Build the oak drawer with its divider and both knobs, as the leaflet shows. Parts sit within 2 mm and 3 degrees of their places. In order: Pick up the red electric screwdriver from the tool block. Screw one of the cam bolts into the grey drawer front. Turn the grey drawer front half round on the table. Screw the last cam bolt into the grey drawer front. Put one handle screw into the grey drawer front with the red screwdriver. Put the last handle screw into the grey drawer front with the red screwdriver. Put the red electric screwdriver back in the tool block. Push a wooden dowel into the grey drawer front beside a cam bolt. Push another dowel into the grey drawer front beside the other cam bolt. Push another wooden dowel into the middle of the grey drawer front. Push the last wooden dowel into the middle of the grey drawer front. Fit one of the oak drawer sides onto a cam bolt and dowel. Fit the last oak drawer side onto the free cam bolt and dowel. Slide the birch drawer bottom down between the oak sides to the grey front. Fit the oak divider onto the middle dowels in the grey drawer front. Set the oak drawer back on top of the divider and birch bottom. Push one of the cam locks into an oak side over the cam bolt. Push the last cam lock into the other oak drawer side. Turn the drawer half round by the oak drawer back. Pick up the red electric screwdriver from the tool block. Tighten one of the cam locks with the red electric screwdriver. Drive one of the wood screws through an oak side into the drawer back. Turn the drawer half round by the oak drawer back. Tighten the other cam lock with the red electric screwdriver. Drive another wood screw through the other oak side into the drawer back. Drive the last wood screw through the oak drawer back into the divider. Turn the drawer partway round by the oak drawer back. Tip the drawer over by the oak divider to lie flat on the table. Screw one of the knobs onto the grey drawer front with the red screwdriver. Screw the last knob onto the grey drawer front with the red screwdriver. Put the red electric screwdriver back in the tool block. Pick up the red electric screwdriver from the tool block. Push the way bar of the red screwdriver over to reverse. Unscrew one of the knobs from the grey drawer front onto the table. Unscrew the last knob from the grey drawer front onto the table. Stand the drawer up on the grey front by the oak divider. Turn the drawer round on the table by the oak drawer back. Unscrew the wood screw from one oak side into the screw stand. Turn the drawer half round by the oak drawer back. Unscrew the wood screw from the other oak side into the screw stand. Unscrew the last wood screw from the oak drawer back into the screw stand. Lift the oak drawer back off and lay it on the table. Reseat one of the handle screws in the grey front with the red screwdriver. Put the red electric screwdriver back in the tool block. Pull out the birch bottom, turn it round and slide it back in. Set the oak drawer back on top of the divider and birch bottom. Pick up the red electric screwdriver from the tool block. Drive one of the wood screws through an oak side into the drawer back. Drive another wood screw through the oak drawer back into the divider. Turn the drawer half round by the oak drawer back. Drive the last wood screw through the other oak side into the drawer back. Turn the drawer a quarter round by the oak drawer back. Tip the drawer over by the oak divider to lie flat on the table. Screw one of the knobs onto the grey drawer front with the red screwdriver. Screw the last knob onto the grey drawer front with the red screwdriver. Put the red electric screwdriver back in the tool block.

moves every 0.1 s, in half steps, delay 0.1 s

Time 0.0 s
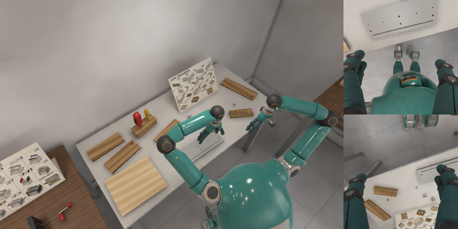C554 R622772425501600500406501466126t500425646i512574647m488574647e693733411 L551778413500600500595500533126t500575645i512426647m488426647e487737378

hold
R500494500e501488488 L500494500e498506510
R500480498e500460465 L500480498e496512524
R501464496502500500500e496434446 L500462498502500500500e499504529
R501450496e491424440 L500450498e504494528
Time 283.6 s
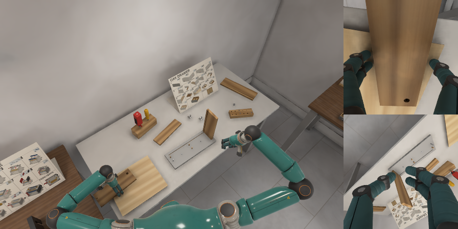C554 R570768393473593525404473498017t500482646i512517646m488516647e630737324 L403844365499600500435500576107t500562646i512438647m488438647e360775305

Lt500493500i500511500m500512500
Lt500500501i500503500m500504500
Lt500482501i500515501m500516501
Lt500464497i500526499m500527499
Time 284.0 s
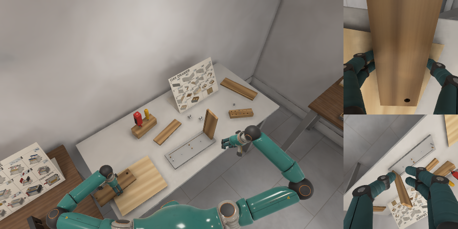C554 R570768393473593525404473498017t500482646i512517646m488516647e630737324 L403844365500600500435500576092t500555645i512446647m488447646e360775305

Lt500459494i500530498m500531498
Lt500457492i500534495m500535495
Lt500456491i500535495m500536495
hold
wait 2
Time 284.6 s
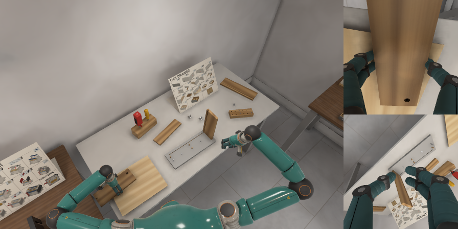C554 R570768393473593525404473498017t500482646i512517646m488516647e630737324 L403844365499600500435500576088t500553646i512448647m488448647e360775305

L500490500
L500476500
L501456502499498498500
L507442506497494497500
L519440515488484491500
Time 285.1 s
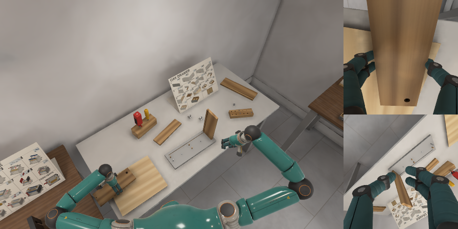C554 R569768393473593525404473498017t500482646i512517646m488516647e630737324 L403840365500600499434501576088t500553646i512448647m488448647e360773304

L536442523479474483500
L550446532472464477500
L557450536467458476500
L559456536465456473500
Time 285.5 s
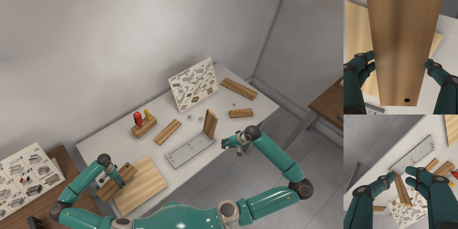C554 R569768393473593525404473498017t500482646i512517646m488516647e630737324 L411827369513598487423518561088t500553646i512448647m488448647e363774314

L559458536465456473500
L559460536465456473500
L559460536465456473500
L560464535466454471500
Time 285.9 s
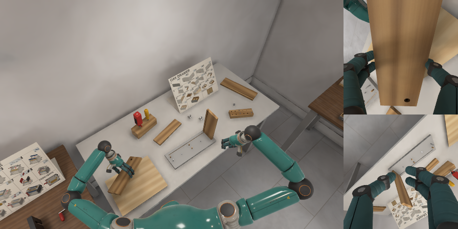C554 R569768393473593525404473498017t500482646i512517646m488516647e630737324 L422819376535589471415543530088t500553646i512448647m488448647e370780327

L560468535466454471500
L562470535466454471500
L560472533465454473500e514518511
L558476532467456474500e507520504
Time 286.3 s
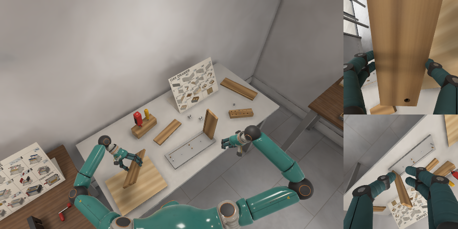C554 R569768393473593525404473498017t500482646i512517646m488516647e630737324 L438810384566567467426565483088t500553646i512448647m488448647e375785333

L560480533467456474500e507526497
L561484531466456471500e506532491
L563484531466454471500
L561490531465454473500
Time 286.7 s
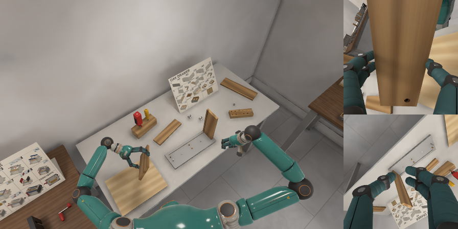C554 R569768393473593525404473498017t500482646i512517646m488516647e630737324 L452804391587544478451567444088t500554646i512448647m488448647e377790334

L563492529466454471500
L563494529466454471500
L561498529467456474500
L563500529467456474500e504532482
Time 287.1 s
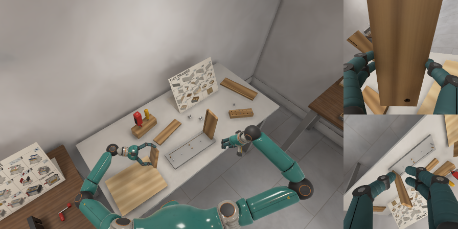C554 R569768393473593525404473498017t500482646i512517646m488516647e630737324 L465802398597522501488555417088t500554646i512448647m488448647e378798330

L565502528466454471500e506528485
L567504528466454471500
L565502528467454474500
L563504527469456474500
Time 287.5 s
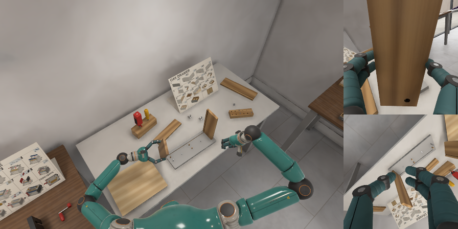C554 R569768393473593524404473498017t500482646i512517646m488516647e630737324 L477802405596508526522533408088t500553646i512448647m488448647e380805327

L558502524472462477500
L543502516479472483500
L526502510486480489500
L511502505
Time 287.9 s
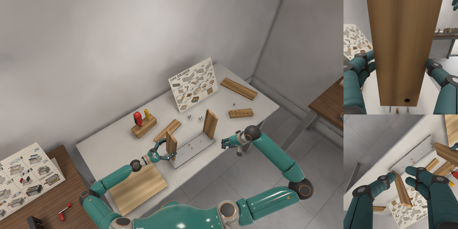C554 R570768393473593525404473498017t500482646i512517646m488516647e630737324 L491803412584500554554504416088t500553646i512448647m488448647e382799334

L504498501498498500500
hold
hold
L497506497502500500500
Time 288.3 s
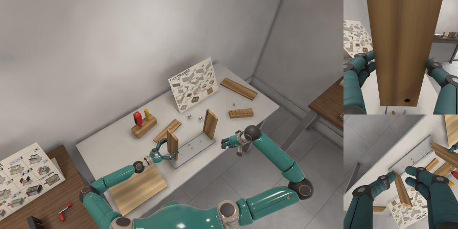C554 R569768393473593525404473498017t500482646i512517646m488516647e630737324 L492803412582500558558499418088t500553646i512448647m488448647e382796337

L491512496
L491514496502498499500
L491512496
hold
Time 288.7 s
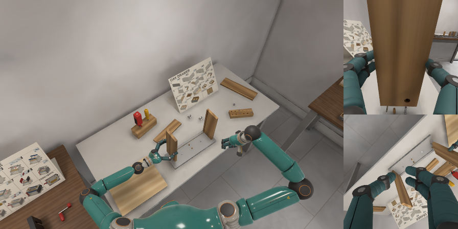C554 R569768393473593525404473498017t500482646i512517646m488516647e630737324 L491805412581499558558500419088t500553646i512448647m488448647e382800334

hold
hold
hold
L502502499
L503504497
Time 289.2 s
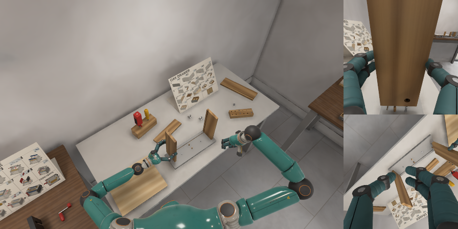C554 R570768393473593525404473498017t500482646i512517646m488516647e630737324 L490806411581499558558500419088t500553646i512448647m488448647e382802333

hold
hold
L500500500
hold
hold
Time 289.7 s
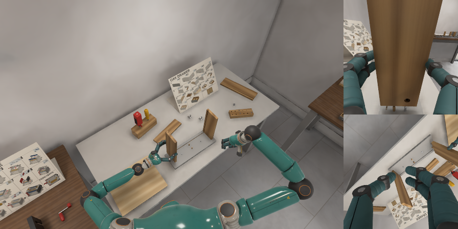C554 R570768393473593525404473498017t500482646i512517646m488516647e630737324 L490807411581499558558500419088t500553646i512448647m488448647e382802332

L500500500
L498502501
L498502501
hold
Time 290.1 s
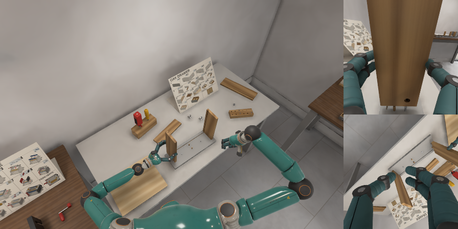C554 R570768393473593525404473498017t500482646i512517646m488516647e630737324 L490807411581499558558500419088t500553646i512448647m488448647e383803332

hold
L500500500
L500504500
L500506500
L500506500
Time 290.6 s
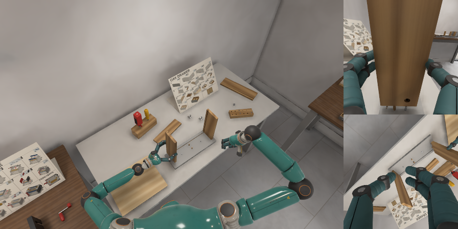C554 R570768393473593525404473498017t500482646i512517646m488516647e630737324 L490808411581499558558500419088t500553646i512448647m488448647e383804332

L500506500
L500506500
L500506500
hold
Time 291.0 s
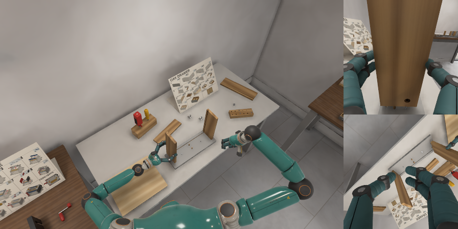C554 R569768393473593525404473498017t500482646i512517646m488516647e630737324 L490810411581499558558500419088t500553646i512448647m488448647e383806331

hold
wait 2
L502504500
L502510500
L500518500
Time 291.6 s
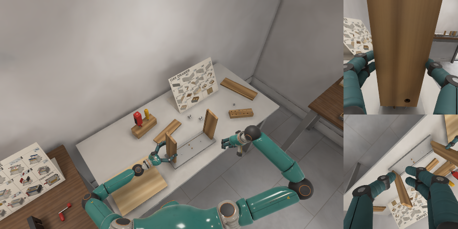C554 R569768393473593525404473498017t500482646i512517646m488516647e630737324 L490810411581499558558500419088t500553646i512448647m488448647e384807330

L500520500
L500524502
L500526502
L500522502
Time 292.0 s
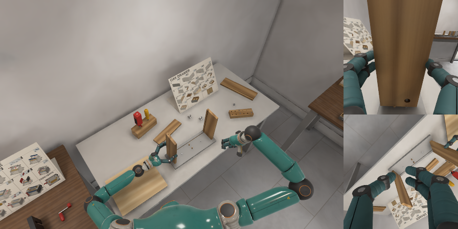C554 R569768392473593525404473498017t500482646i512517646m488516647e630737324 L490812411582498558558501418088t500554646i512448647m488448647e386812328

hold
hold
L500500502500500500500
hold
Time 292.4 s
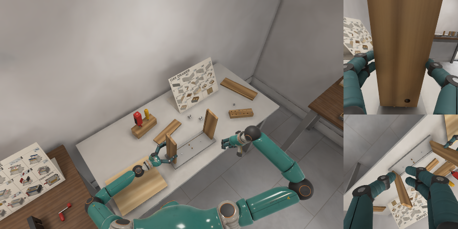C554 R569768392473593525404473498017t500482646i512517646m488516647e630737324 L490813411582497558558501418088t500554646i512448647m488448647e386813327

L501502502
hold
L500500500500500500500
hold
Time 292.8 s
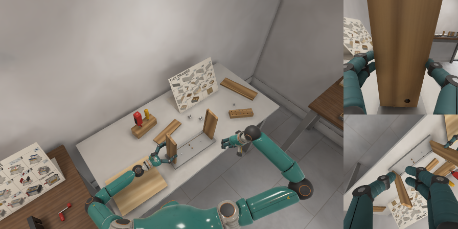C554 R569768392473593525404473498017t500482646i512517646m488516647e630738324 L490813411582497557557501418088t500554646i512448647m488448646e386813327

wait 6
L500500500
Lt500473498i500521499m500522499
Lt500495500i500504500m500504500
Lt500501500i500499500m500499500
Lt500502500i500498500m500498500
Lt500503500i500497500m500497500
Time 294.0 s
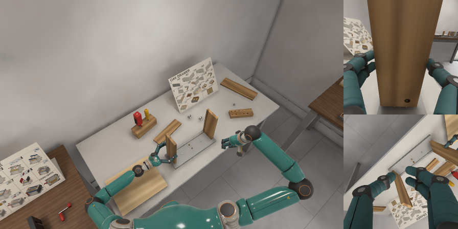C554 R570768393473593525404473498017t500482646i512517646m488516647e630737324 L490813411582497557557501418091t500556645i512447647m488447646e386813327

Lt500506500i500494500m500494500
Lt500506500i500493500m500493500
Lt500503500i500497500m500497500
Lt500499500
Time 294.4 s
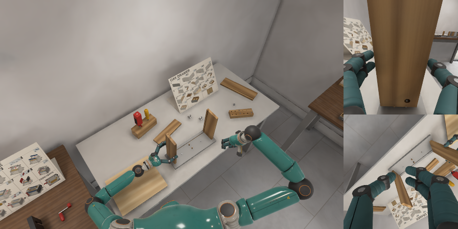C554 R570768393473593525404473498017t500482646i512517646m488516647e630737324 L490813411582497557557501418102t500561645i512441647m488442647e386813327

hold
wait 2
L500490500498498501500
L500474502
L499444504500498502500
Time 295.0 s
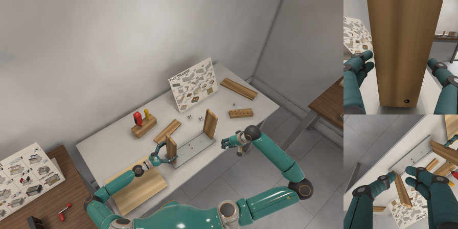C554 R569768393473593525404473498017t500482646i512517646m488516647e630738324 L490812411582498558558500418102t500560645i512441647m488441646e385811328

L500420502
L500404502
L500402500
L500404500
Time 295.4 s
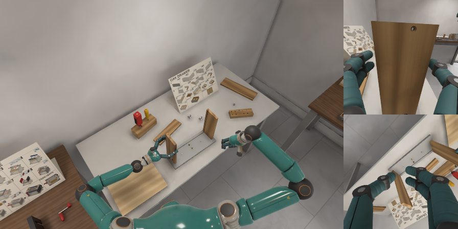C554 R569768393473593525404473498017t500482646i512517646m488516647e630737324 L490796411581499559559500419102t500560645i512441647m488441646e379790337

L500408500
L500426500
L500446500t500496500i500504500m500505500
L505476495t500488500i500512500m500512500
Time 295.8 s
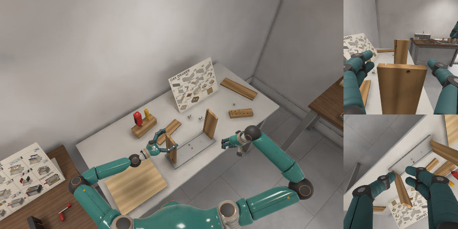C554 R570768393473593525404473498017t500482646i512517646m488516647e630737324 L490777411581499558558501419102t500560645i512441647m488441646e377769340

L509496490i500512500m500512500
L515510481t500491500i500512500m500512500
L520512476t500495500i500510500m500505500
L517510479t500496500i500505500m500505500e508492508
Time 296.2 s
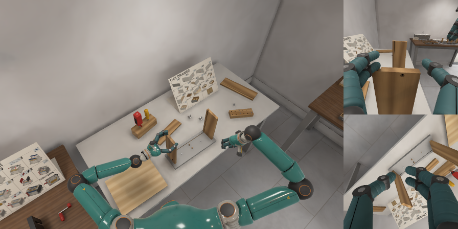C554 R569768393473593524404473498017t500482646i512517646m488516647e630737324 L492775408581499558558501419077t500548645i512454647m488454646e378766341

L511510486t500495500i500504500m500505500
Lt500501500i500503500m500505500
L505508497t500487499i500515498m500516499
L502508499t500471494i500525495m500528495
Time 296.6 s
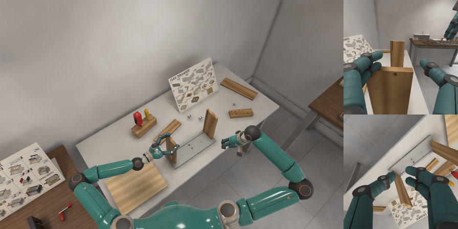C554 R569768393473593525404473498017t500482646i512517646m488516647e630737324 L494776406581498559559502419070t500545645i512460647m488455646e379764342

Lt500462489i500528493m500534493
Lt500508501i500489502m500494501
Lm500481503
Lm500475504
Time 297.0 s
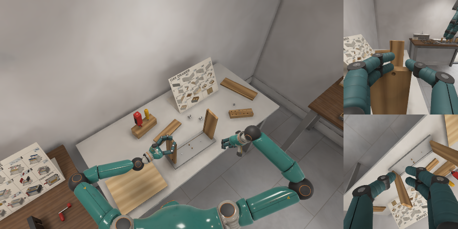C554 R569768393473593525404473498017t500482646i512517646m488516647e630737324 L495776406581498558558502419019t500517640i512481643m488480643e379764342

L499510504m500479501
L499512504m500486500
L499516504
L497522505
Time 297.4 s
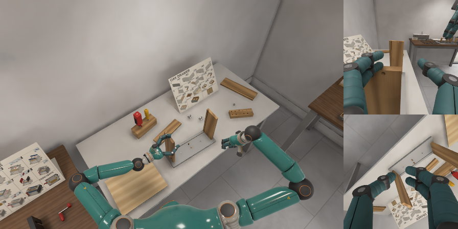C554 R570768392473593525404473498017t500482646i512517646m488516647e630737324 L495776405581498558558502419064t500541645i512461647m488458647e379765343

L496526507
L496528507m500493500
L496532507
L494534507m500494500
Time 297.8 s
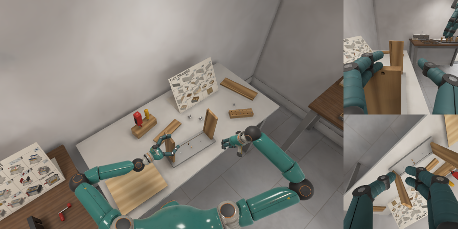C554 R570768392473593525404473498017t500482646i512517646m488516647e630737324 L495777405581497558558504419065t500541645i512460647m488458647e379766343

L494536507
L496540507m500494500
L496542507m500495500
L494544507
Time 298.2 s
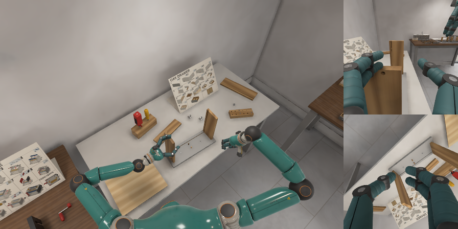C554 R570768392473593525404473498017t500482646i512517646m488516647e630737324 L495778405581496558558506419064t500541645i512460647m488458647e379768343

L494546507
L496548509m500496500
L496550509
L494554507
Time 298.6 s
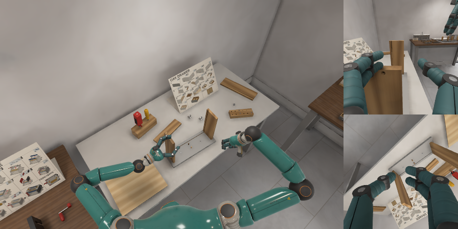C554 R570768392473593525404473498017t500482646i512517646m488516647e630737324 L495779405581495558558508419064t500541645i512460647m488459647e379770343

R499502506 L499502506498500500500m500496500
L500502508m500497500
R501500506
Lm500499500
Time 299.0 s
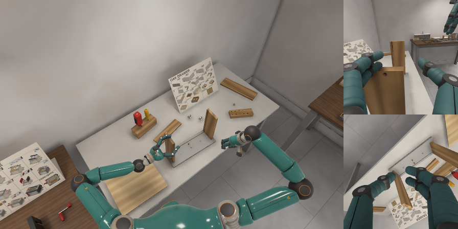C554 R569769393473593524404473498017t500482646i512517646m488516647e630738324 L495779405581495558559511420065t500541645i512460647m488457647e379770343

Lm500499500
Lm500501500
R500502502 L500504502m500502500
L498496501m500503500
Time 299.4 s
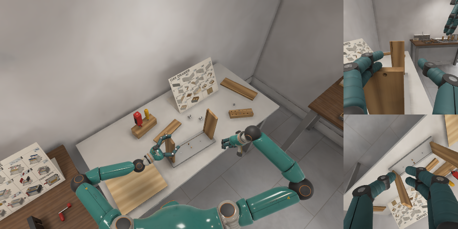C554 R570768393473593525404473498017t500482646i512517646m488516647e630737324 L495779405581495558559509419065t500541645i512460647m488456647e380770343

L498486500m500503500
L498472500
L498464501
L498468501
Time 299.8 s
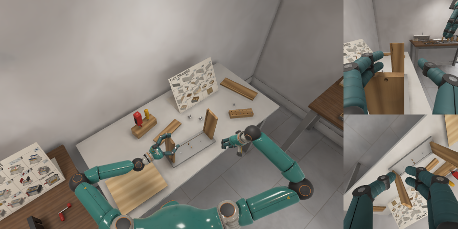C554 R570768393473593525404473498017t500482646i512517646m488516647e630737324 L495774405581495558558508419064t500541645i512460647m488459647e379766343

L498478500
L498490500
hold
hold
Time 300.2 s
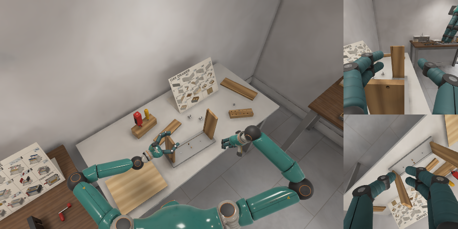C554 R570768393473593525404473498017t500482646i512517646m488516647e630737324 L495770405581495558558508419064t500541645i512460647m488459647e379762342

B499501500
B492505500
L500500500 B480513500
B467521500
B457527501
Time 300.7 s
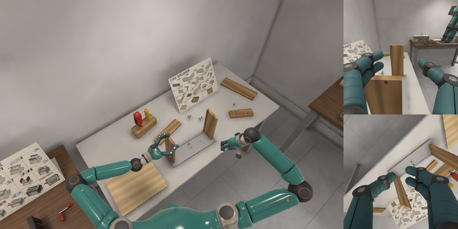C554 R567769388473593524404473498017t500482646i512517646m488516647e628737320 L492771401581496558558507419064t500541645i512460647m488459647e377762338

B452530501
B453530501
B458526500
B466521500
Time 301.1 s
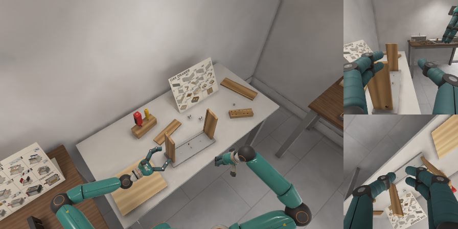C554 R558768368473593525404473497017t500482646i512517646m488516647e619737300 L483770380581495558559508419064t500541645i512460647m488459647e367762317

B479513500
hold
hold
hold
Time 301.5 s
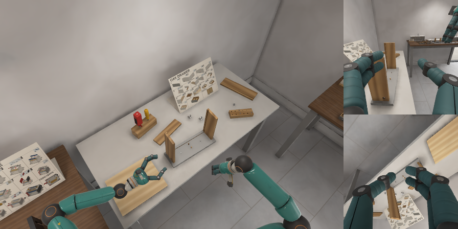C554 R552768357473593525404473497017t500482646i512517646m488516647e614737289 L477770369581495558559508419064t500541645i512460647m488459647e362762306

hold
hold
hold
hold
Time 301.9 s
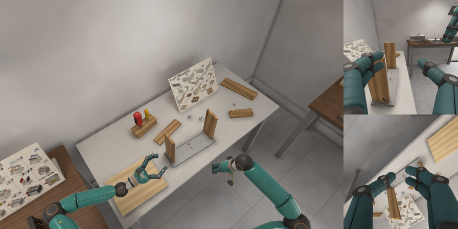C554 R553768358473593525404473497017t500482646i512517646m488516647e614737289 L478770370581495558559508419064t500541645i512460647m488459647e362762307

R500502502 L500502502t500499500i500501500m500501500
R488510497499502504500t500493499i500507500m500508500 L489508495501504506500t500491500i500509500m500509500
R471520493496504507500 L476518490503510515500t500488500i500512500m500512500
R445540487493508513500t500494500 L459532484504520528500t500488500i500512500m500512500
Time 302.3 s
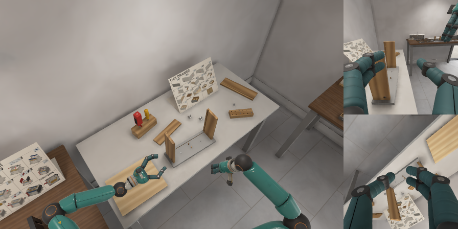C554 R552769358472593525404472498020t500481646i512518646m488518647e614737289 L477771370582497558558509419060t500539645i512462647m488461647e362762306

R424558484492510519500i500503500 L443546479505526538500t500488500i500513500m500512500
R414566482491512522500 L430556475506530546500t500489500i500512500m500513500
R412568481488512524500 L426560472505532548500t500491498i500508498m500508498
R408570480488512524500 L427562471507534551500t500498500i500504500m500503500e480496464
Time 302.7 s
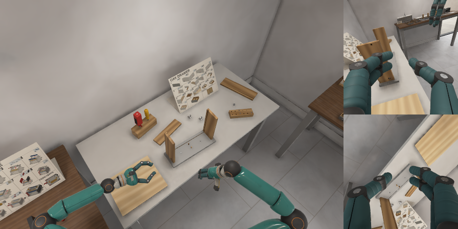C554 R535782354461590521409459508032t500475646i512524647m488524647e613739293 L464782365589521541535527410026t500522645i512479647m488478647e354763296

R406572480488514524500 L429562471507536551500t500492498i500507498m500506498e487482476
R408570480490514524500 L429558471507536551500t500481493i500515495m500515495
R410568481490512524500 L429558471505534550500t500497499i500503499m500503499
R408568480490512524500e480550557 L431560471505532548500t500506503i500495502m500497502
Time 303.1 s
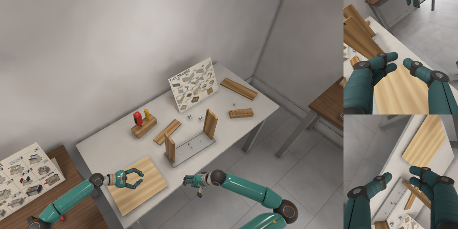C554 R514797350448583518419445521032t500475646i512524647m488524647e611747303 L448796358583552520499539408003t500509641i512490644m488488644e351761290

R408570480488514526500e469554561 L431558471505532548500
R410568481488514524500e467568560 L431558469505532548500t500506502m500496502
R410568481490514524500 L431558469507534551500
R408572480490514524500 L433564470507534551500t500501500
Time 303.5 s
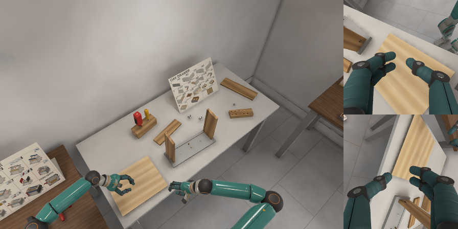C554 R494812346435574516433434533032t500475646i512524647m488524647e605759316 L432809351562578506463536414019t500519645i512483647m488483647e350757288

R406568480490514524500 L433560472507534551500
R408568480488514524500 L431562469505534550500
R410568483488514524500 L432560468507534551500
R413566484491514522500 L437558469507530547500e500496500
